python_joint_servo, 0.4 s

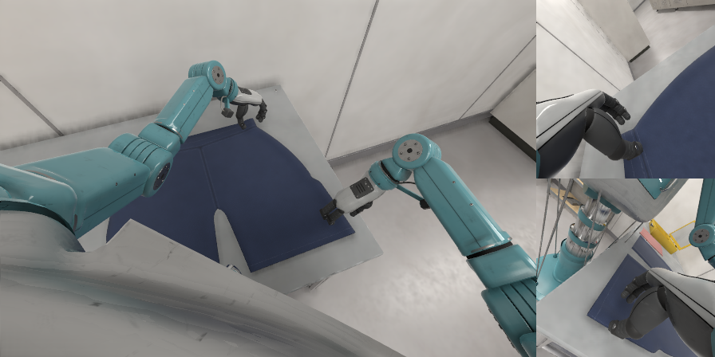R joints 48 12 -53 71 76 -92 -89, 406 -38 47, 0 1 -100, -67 75 0, 46, tips 15 17 124, 21 77 125, 4 77 125. L joints 41 21 -7 59 44 -64 -39, 601 314 47, 0 0 -100, -87 50 0, 45, tips 15 -17 124, 21 -77 125, 4 -77 125. Torso joints 361. Base. Head 25 58. Camera 113 29 603, 48 22 -85, 42 -91 0
right.servo_j([0.832, 0.208, -0.918, 1.239, 1.332, -1.598, -1.546])
right.gripper.move(0.046)
right.move_thumb(0.015, 0.017, 0.124)
right.move_index(0.021, 0.077, 0.125)
right.move_middle(0.004, 0.077, 0.125)
left.servo_j([0.714, 0.366, -0.128, 1.022, 0.762, -1.121, -0.685])
left.gripper.move(0.045)
left.move_thumb(0.015, -0.017, 0.124)
left.move_index(0.021, -0.077, 0.125)
left.move_middle(0.004, -0.077, 0.125)
torso.move(0.361)
base.move(0.000, 0.000, 0.000)
head.move(0.436, 1.012)

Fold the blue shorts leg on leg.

right.servo_j([0.818, 0.190, -0.933, 1.174, 1.310, -1.562, -1.595])
right.move_thumb(0.015, 0.016, 0.124)
left.servo_j([0.732, 0.349, -0.130, 0.916, 0.782, -1.058, -0.759])
left.move_thumb(0.015, -0.016, 0.124)
left.move_index(0.021, -0.076, 0.125)
head.move(0.437, 1.012)
